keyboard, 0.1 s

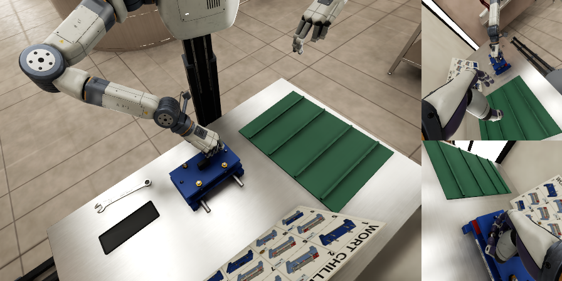R -72 663 421, 0 100 0, 96 0 -28, 5, tips 16 33 106, 19 60 108, 7 45 63, -10 42 56, -22 42 51. L 246 398 610, 0 100 0, 78 0 63, 70, tips 15 -5 125, 24 -89 125, 6 -89 125, -10 -40 66, -22 -40 59. Base. Camera 745, -9 82 57, 99 10 0

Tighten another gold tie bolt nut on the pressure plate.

R> f1 w1 e7 x5
